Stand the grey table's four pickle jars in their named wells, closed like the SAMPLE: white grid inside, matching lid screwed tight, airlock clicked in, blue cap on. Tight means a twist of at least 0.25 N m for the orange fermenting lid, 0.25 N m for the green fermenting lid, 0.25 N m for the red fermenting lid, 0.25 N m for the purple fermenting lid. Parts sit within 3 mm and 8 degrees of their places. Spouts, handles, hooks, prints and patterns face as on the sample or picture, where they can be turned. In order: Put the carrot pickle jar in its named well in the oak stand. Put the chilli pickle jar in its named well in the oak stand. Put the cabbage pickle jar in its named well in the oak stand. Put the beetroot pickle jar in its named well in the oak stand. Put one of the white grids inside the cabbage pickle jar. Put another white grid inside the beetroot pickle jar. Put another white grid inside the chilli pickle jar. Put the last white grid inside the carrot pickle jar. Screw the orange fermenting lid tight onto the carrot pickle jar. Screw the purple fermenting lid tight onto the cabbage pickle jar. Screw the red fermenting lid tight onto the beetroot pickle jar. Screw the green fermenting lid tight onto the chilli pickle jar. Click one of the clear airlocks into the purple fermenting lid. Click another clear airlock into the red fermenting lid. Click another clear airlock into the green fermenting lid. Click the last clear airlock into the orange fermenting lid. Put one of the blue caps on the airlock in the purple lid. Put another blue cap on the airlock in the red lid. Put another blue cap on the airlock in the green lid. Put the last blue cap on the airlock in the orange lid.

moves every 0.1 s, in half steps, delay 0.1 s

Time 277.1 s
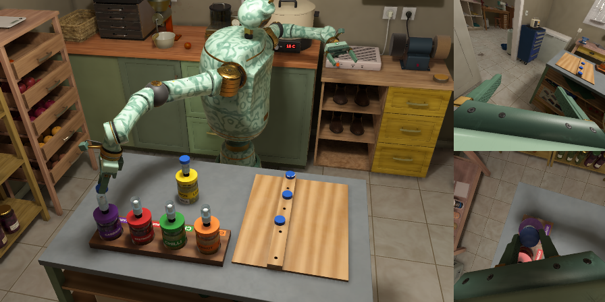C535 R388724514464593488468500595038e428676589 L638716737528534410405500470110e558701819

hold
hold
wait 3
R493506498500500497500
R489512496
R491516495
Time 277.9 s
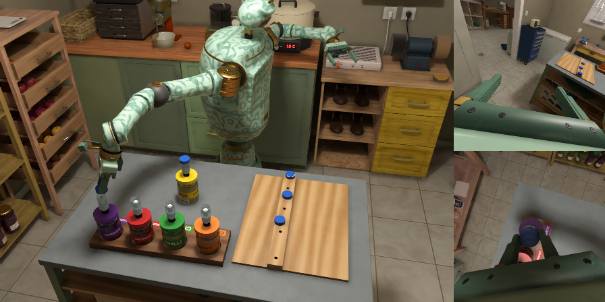C535 R387726513466593488468500595038e429677588 L638716737528534410405500470110e558701819

R493516495499500498500
R496518498
R498518501
R498520501
R497524500
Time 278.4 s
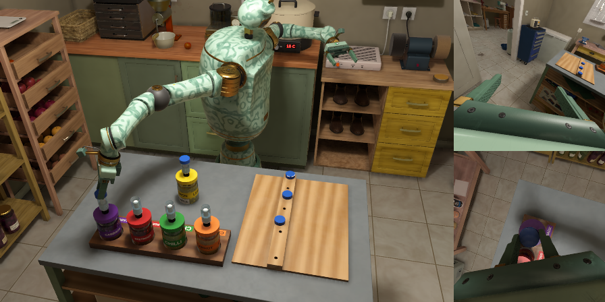C535 R386730512466593488468501595038e429680587 L638716737528534410405500470110e558701819

R496526498
R496526498
R496524498
hold
hold
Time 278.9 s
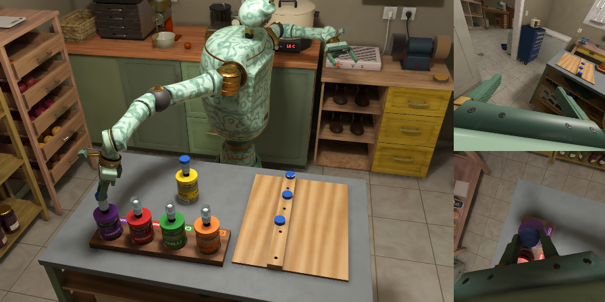C535 R386732512466593487468502595038e429681587 L638717738528534410405499470110e558701819

R499514498
R500506500500500500518
R500504500
hold
hold
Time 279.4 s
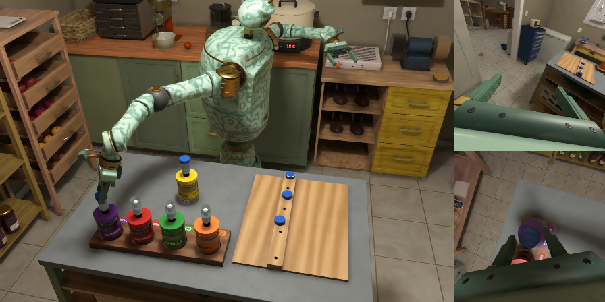C535 R386732512465593487468502595056e428681588 L638716737528534410405500470110e558701819

R501496502
R500494500
R500490500
R500484500
R503478500
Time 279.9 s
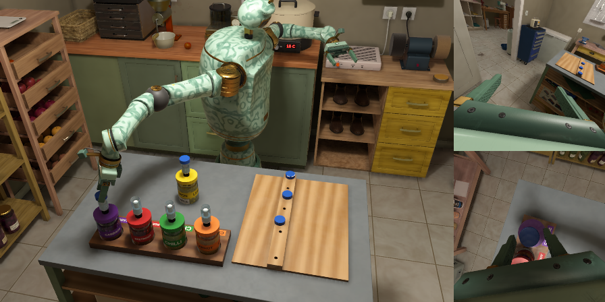C535 R386730513465593487468502595056e428680588 L638716737528534410405500470110e558701819

R517472502
R537472504503500500500
R566480505504496499500
R595490505503494497500
R609498507502492496500
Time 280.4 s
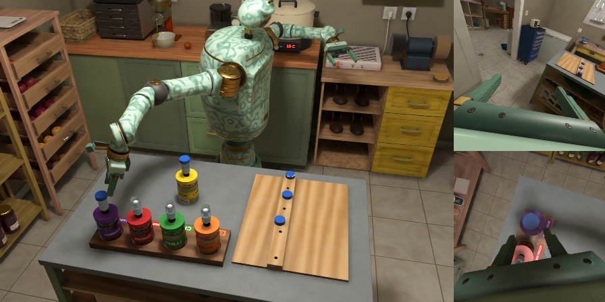C535 R399725513466593488466500594056e427674592 L638716737528534410405500470110e558701819

R610500508502494496500
R610502508502494496500e501484504
R610502505502494496500
R612502504502494493500
R612502507503494495500
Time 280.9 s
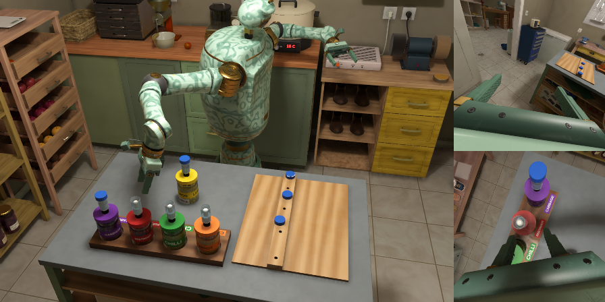C535 R428724515469594487461500592056e428669592 L638716737528534410405500470110e558701819

R612502507502492496500
R612502507502492496500e521490475
R612500507502494496500e524494470
R610500505502494496500
R609502507502494496500
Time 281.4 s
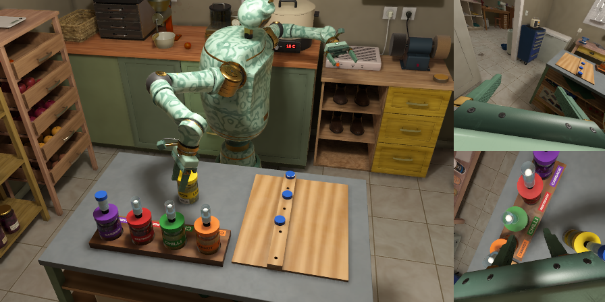C535 R457724517473595486455500589056e434665585 L638716737528534410405500470110e558701819

R609502507502494496500
R610502508502494496500
R609504507502494496500e543512457
R606510506502492496500e544522456
R606518506502492496500e546530455
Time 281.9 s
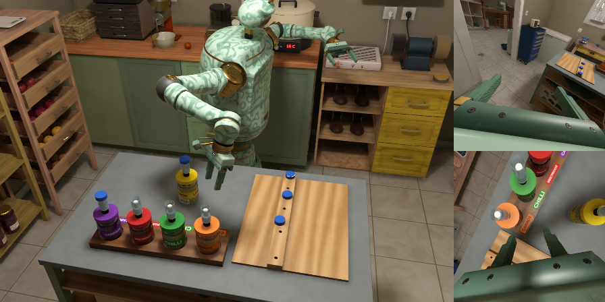C535 R489726519476596486449500586056e445666574 L638716737528534410405500470110e558701819

R602528507502494496500
R599540507502494496500
R593552506502494496500
R589560505502492496500
R585570506500492497500
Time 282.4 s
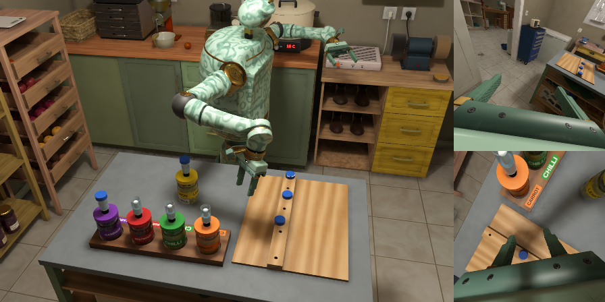C535 R512736520479597487445499583056e460678562 L638716737528534410405500470110e558701819

R578574506500494497500
R575576506502494496500
R573576504502494496500
R571574504500494497500
R563564505500494497500
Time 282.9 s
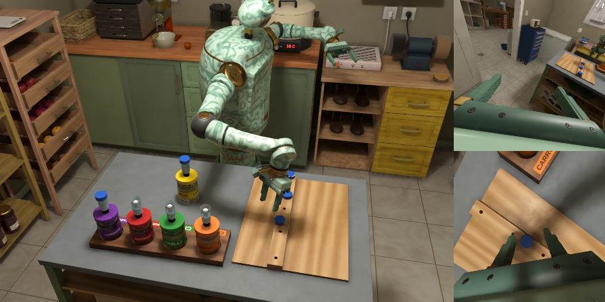C535 R534758521482598488440499580056e476695557 L638716737528534410405500470110e558701819

R547546503500494497500
R530528502
R511512501
R503504500
hold
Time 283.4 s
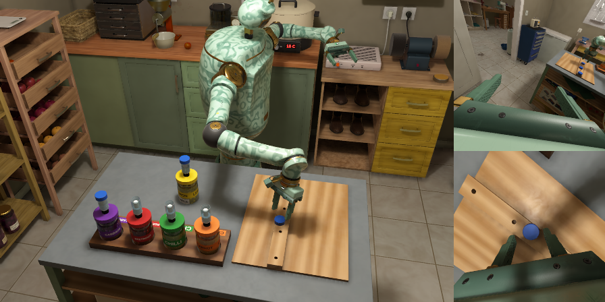C535 R539763522484598487438500579056e482701557 L638716737528534410405500470110e558701819

hold
hold
hold
hold
R498498501
hold
R498500501
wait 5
R498510501499500498500
R498522501
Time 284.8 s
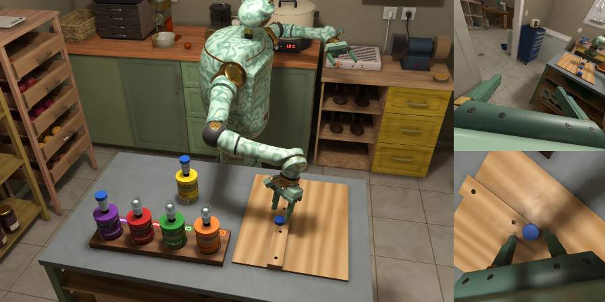C535 R539765522484598487438501579056e481701557 L638716737528534410405500470110e558701819

R497532500
R500538500502498499500
R500532500
R500518500
R498506501
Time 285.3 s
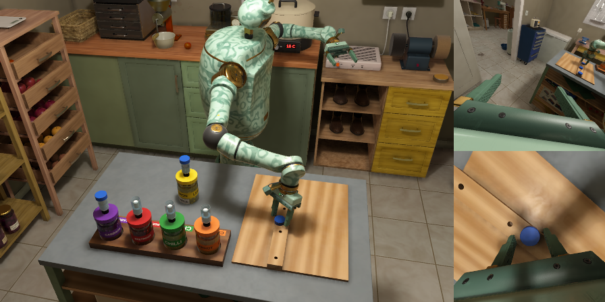C535 R539772522485598487438500578056e482704557 L638716737528534410405500470110e558701819

R498502501
hold
R500500500500500500460
R500498500500500500460
R500498500500500500461
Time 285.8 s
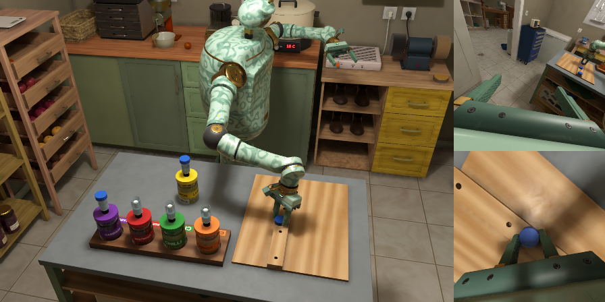C535 R539772522485598487438500578038e482704557 L638716737528534410405500470110e558701819

hold
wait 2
R500488500
R497474500
R479458496
R458446496
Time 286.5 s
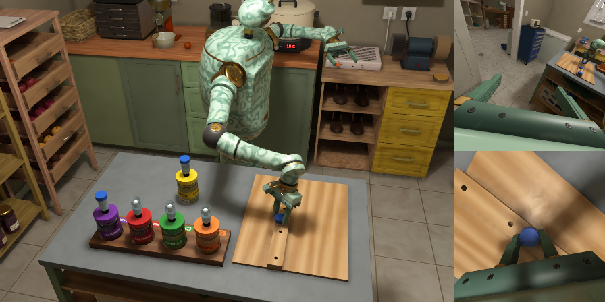C535 R536766522485598487438501578038e480701557 L638716737528534410405500470110e558701819

R437436492
R423432491
R417428490
R417428490
R417428490e440430528
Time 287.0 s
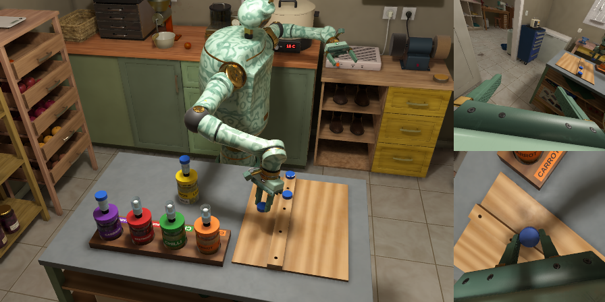C535 R518750520485598487438501578038e464682560 L638716737528534410405500470110e558701819

R414430490
R411436490
R406440489
R403448489
R399456487e453466544
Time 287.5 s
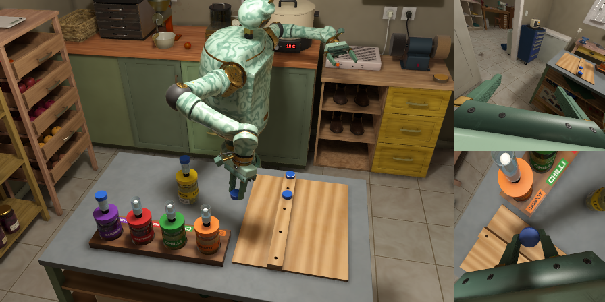C535 R494734517485598487438501578038e449666571 L638716737528534410405500470110e558701819

R398464486500502503500e455478542
R396470487e458484540
R395478488
R392482488
R393484487
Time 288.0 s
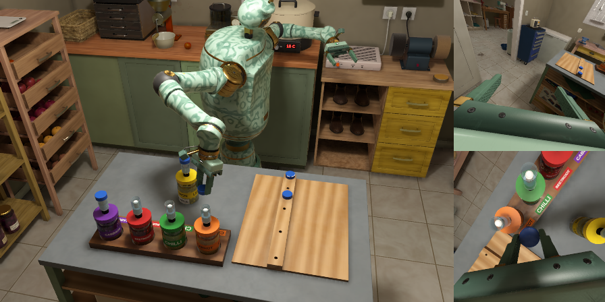C535 R464727513485598487438501579038e438662582 L638716737528534410405500470110e558701819

R391482486
R393484487
R392484488e477518522
R393488487
R392490488
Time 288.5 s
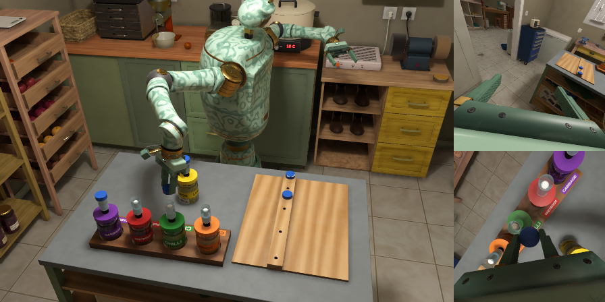C535 R438724510485598487438501579038e432665588 L638716737528534410405500470110e558701819

R397496488500500503500
R407500488
R433504490
R461504493
R482502497
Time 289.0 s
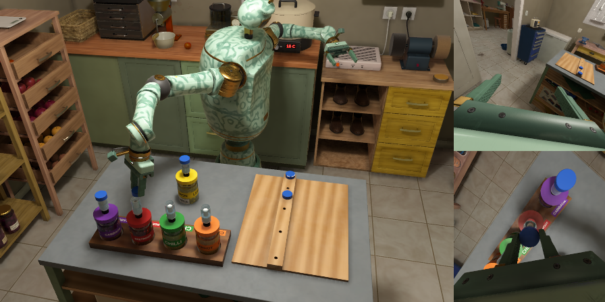C535 R417724508484598487438501579038e431670587 L638716737528534410405500470110e558701819

hold
hold
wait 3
R502498499
hold
hold
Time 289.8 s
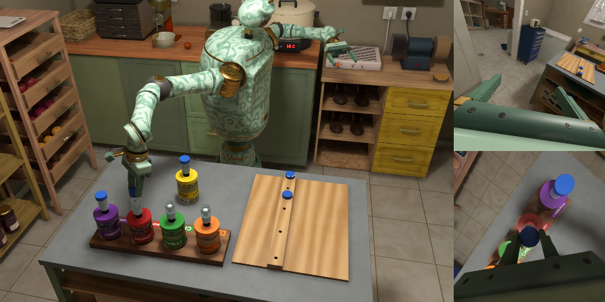C535 R417724507484598487438501579038e431670587 L638716737528534410405500470110e558701819

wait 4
R497508497502500499500
R496516495500498497500
R496518495500498497500
R496518498
R498518501
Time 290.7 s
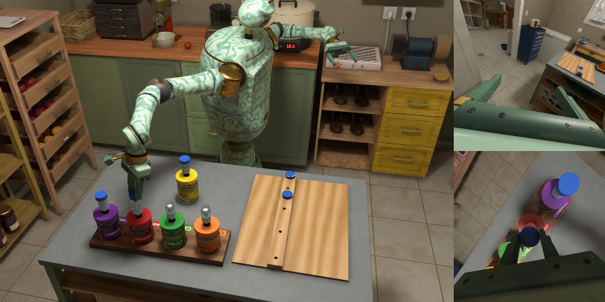C535 R417727507486598487437501578038e431672586 L638716737528534410405500470110e558701819

R500518500
R500520500
R500524500
R499526498
R499526498
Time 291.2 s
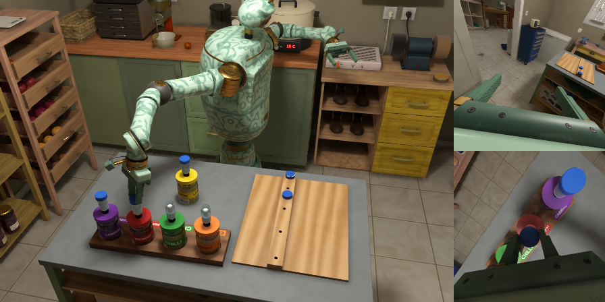C535 R416732507485598487438501578038e431674586 L638716738528534410405500470110e558701819

hold
hold
hold
hold
R499516498
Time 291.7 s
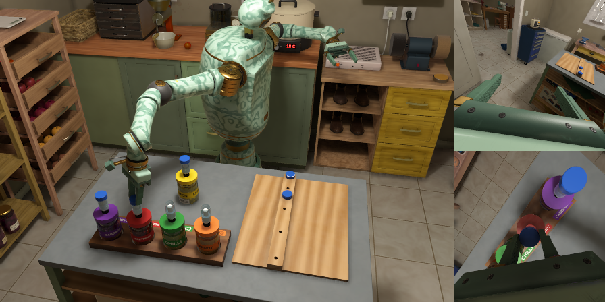C535 R416732507485598486438502578038e431674586 L638717738528534410405499470110e558701819

R500508500500500500518
R500506500
R500504500
hold
R501496502
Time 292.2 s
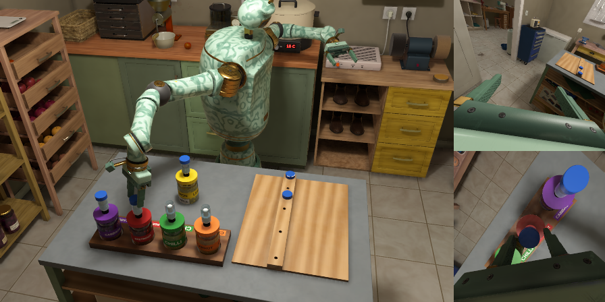C535 R416732507485598486438502578056e431674586 L638716737528534410405500470110e558701819

R500494500
R500490500
R498484501
R503478503
R523476509
